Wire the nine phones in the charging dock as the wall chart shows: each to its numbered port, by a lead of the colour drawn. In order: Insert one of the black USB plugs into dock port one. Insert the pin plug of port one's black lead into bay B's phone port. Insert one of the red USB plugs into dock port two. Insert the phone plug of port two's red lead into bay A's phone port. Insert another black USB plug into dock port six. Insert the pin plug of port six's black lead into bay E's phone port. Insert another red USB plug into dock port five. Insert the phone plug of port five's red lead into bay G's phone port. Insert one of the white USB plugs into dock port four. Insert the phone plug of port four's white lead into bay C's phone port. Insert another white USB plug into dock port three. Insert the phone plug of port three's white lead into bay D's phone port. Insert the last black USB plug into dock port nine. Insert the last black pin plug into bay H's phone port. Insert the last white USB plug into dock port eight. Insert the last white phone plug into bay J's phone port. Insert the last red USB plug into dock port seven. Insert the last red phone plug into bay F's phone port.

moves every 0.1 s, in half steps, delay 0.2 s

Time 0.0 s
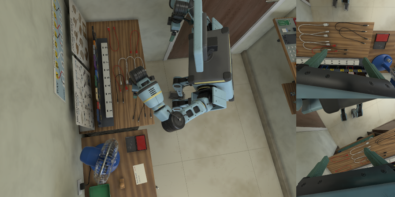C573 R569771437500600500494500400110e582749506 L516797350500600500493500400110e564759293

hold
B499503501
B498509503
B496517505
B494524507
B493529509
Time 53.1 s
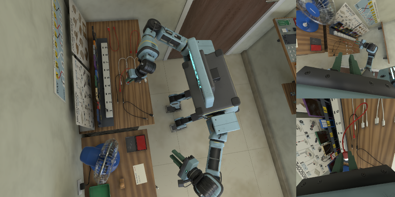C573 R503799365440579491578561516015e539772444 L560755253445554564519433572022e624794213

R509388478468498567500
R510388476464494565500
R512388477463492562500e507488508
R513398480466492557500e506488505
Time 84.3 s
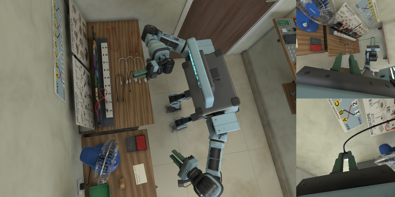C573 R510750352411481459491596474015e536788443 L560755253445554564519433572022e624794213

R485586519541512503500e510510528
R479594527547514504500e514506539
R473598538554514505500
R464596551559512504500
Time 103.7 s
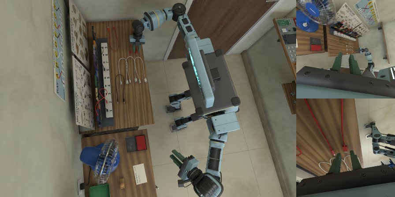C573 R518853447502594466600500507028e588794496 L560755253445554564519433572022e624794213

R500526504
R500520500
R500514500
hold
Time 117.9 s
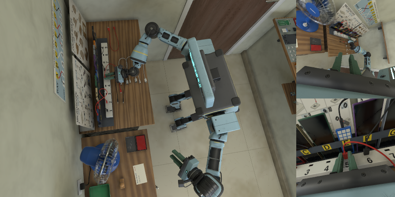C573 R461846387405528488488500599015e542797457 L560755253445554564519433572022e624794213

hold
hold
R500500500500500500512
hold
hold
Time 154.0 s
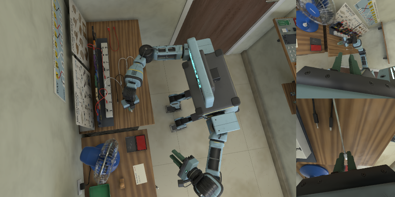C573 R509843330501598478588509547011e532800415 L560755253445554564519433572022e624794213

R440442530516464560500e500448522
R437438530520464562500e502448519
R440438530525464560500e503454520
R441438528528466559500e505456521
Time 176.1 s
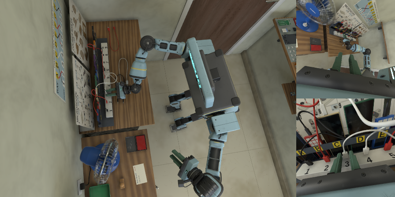C573 R466846356405529488487500599027e532790427 L560754253445554564519433572022e623794213

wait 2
R512496502
R536490505
R561482509e503478515
R581474513499502497500
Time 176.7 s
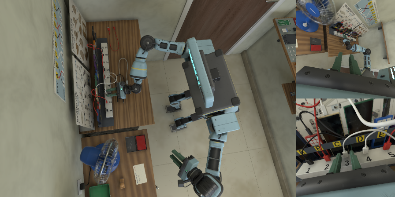C573 R469845357405529488487500599027e533789429 L560755253445554564519433572022e623794213

R588470517502510488500
R588472521507524474500
R568476522510536463500
R542484519511542454500
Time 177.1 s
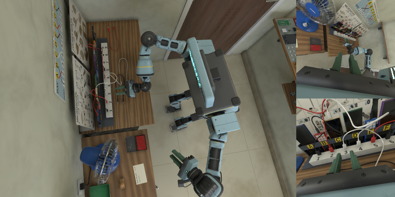C573 R487839360408538496495500600027e534783431 L560754253445554564519433572022e624794213

R522490518507544447500
R519492515503544443500
R521490511496540439500e501490485
R523490508488536440500e501492494
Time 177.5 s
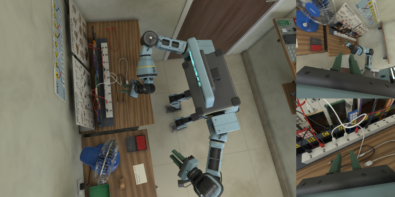C573 R494837364431568523524491597027e533779426 L560755253445554564519433572022e624794213

R523488508481534441500
R524488506477530441500
R524488501470526441500
R522486498461524444500
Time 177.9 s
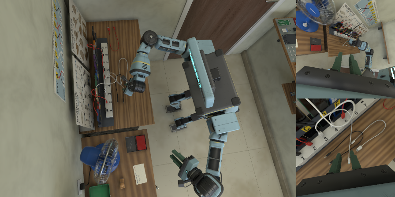C573 R500834365474593524543488590027e534779426 L560755253445554564519433572022e624794213

R520488497459522449500
R518496496458520451500
R517518493462516460500
R514550494472510472500
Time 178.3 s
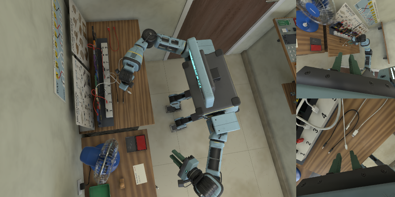C573 R504832364514599495554496584027e534786434 L560754253445554564519433572022e624794213

R512568495482506482500e503542520
R507572495
R505562496
R504554497
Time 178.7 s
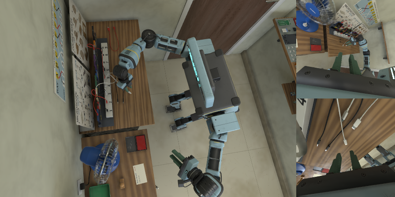C573 R506844363528594480558500581027e535796438 L560755253445554564519433572022e624794213

R503538499
R502518501500500500500
hold
hold
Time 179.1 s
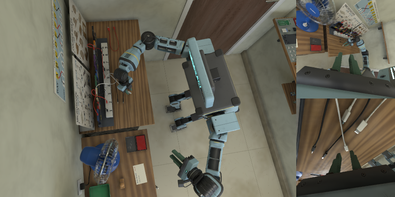C573 R507852363528594480558500581027e535800438 L560755253445554564519433572022e624794213

hold
R497512505503494506500
R494524511508490511500
R495530509507492508500
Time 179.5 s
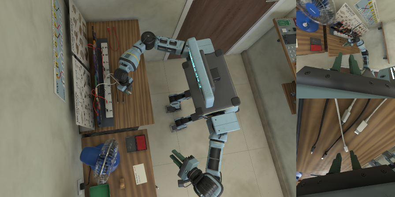C573 R507853363526595481557501582027e535800438 L560755253445554564519433572022e624794213

R498526504503496504500
R499522502
R500514500
hold
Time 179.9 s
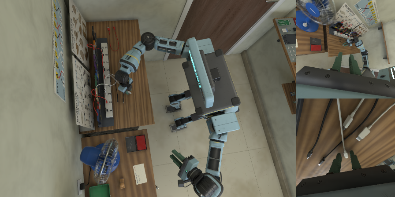C573 R506859365523596485554500584027e535802438 L560755253445554564519433572022e624794213

hold
hold
R500504500500500500473
R500500500
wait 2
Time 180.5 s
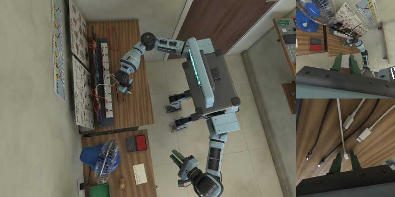C573 R506859365523596485554500584020e535802438 L560755253445554564519433572022e624794213

hold
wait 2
R506478501
R512450504501500503500e502470514
R509422505502498510500e500452513
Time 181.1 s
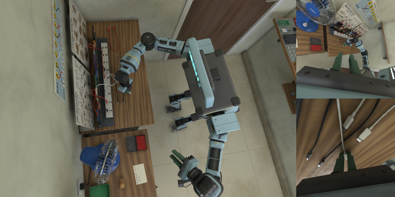C573 R506859365523596485554500584011e535802438 L560755253445554564519433572022e624794213

R499408506503494520500
R473410509507488539500
R448416509509484556500
R436426510512482565500
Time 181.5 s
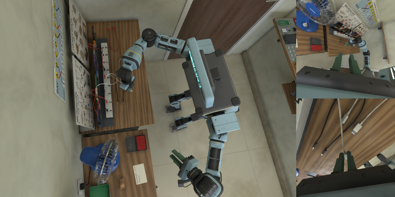C573 R507842366512598488551505586011e536791441 L560755253445554564519433572022e624794213

R432432510512482565500e508452511
R433434508512480565500e510456512
R435432509512480563500
R435432507512480563500
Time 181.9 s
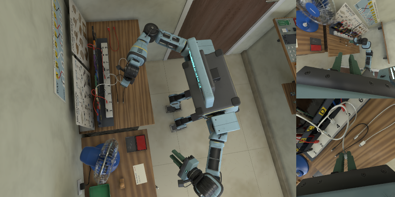C573 R493826368467594495534517593011e537780444 L560755253445554564519433572022e624794213

R435430507514478564500
R438430506517478563500
R439426504517476563500
R437428504517476563500
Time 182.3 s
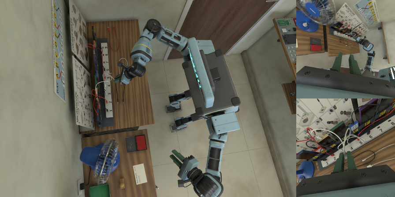C573 R479811370429570496510516598011e539776447 L560755253445554564519433572022e624794213

R436438503516478560500e507500517
R427472498512486542500
R420510493506492523500
R430538491502496510500
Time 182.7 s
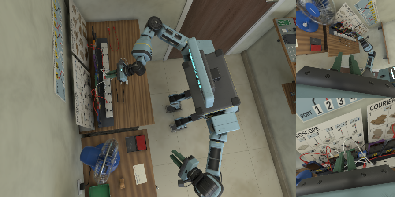C573 R466797371407534490490503599011e540777449 L560754253445554564519433572022e624794213

R447548493500498504500
R469546495
R485540499
R496522500
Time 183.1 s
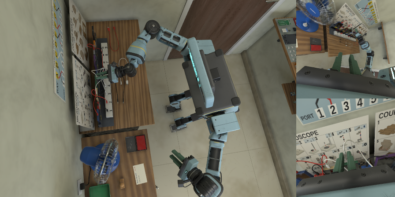C573 R452805369405528488487500599011e537783445 L560755253445554564519433572022e624794213

R498508499
hold
hold
hold
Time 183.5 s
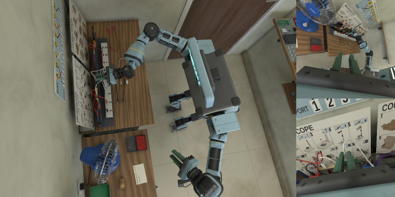C573 R451809369405528488487500599011e537785445 L560755253445554564519433572022e624794213

hold
R502508501
R502514501
R500516500501500503500
R500512500
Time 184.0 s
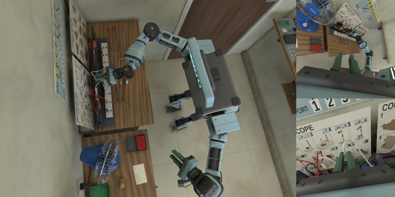C573 R451810369405528488487500599011e537785445 L560755253445554564519433572022e624794213

R500510500500500500500
R500510500
R500512500
R500514500
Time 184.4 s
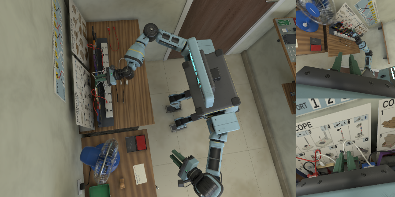C573 R451812369404527488487500599011e537787445 L560755253445554564519433572022e624794213

hold
hold
R500518500
R500522500
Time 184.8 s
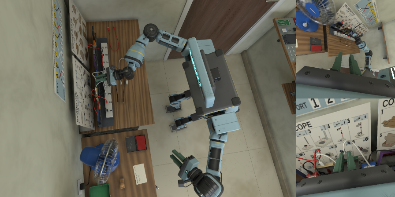C573 R451812369404526488488500599011e537787445 L560754253445554564519433572022e624794213

R500526500
R500528500
R500528500
hold
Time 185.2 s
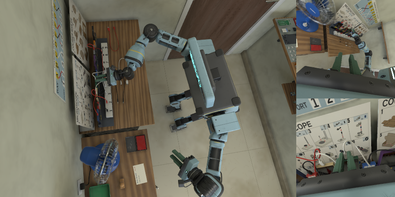C573 R451813369404525488488500599011e537788445 L560754253445554564519433572022e624794213

R500516500
R500510500
R500506500
R500502500
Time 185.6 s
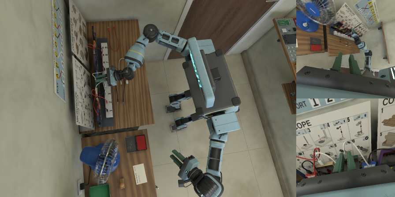C573 R451814369404526488488500599011e537788445 L560755253445554564519433572022e624794213

hold
hold
R500502500500500500517
Re499492497
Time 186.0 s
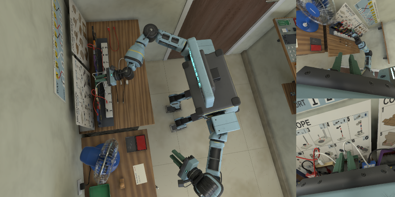C573 R451814369404527488487500599011e537788445 L560755253445554564519433572022e624794213

hold
hold
hold
hold
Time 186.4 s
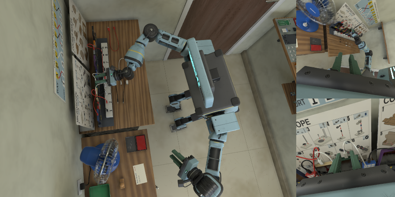C573 R451814369404527488487500599028e537787444 L560755253445554564519433572022e623794213

R514496503
R536490505
R561482509
R581476513
